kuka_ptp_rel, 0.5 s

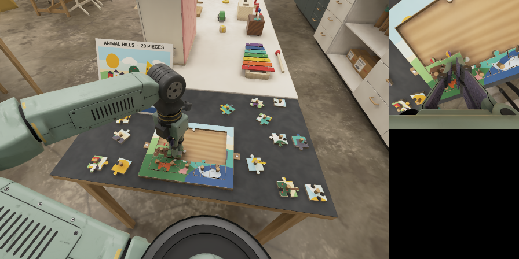R joints -88 107 85 130 74 83 -16, 563 127 45, 0 0 -100, -44 -90 0, 8. Torso joints 582. Base. Camera 233 12 529, 65 10 -75, 15 -99 0

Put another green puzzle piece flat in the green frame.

PTP_REL {A1 0.36, A2 -0.60, A3 1.51, A4 0.38, A5 1.45, A6 -0.83, A7 -0.49}
GRIP(0.0)
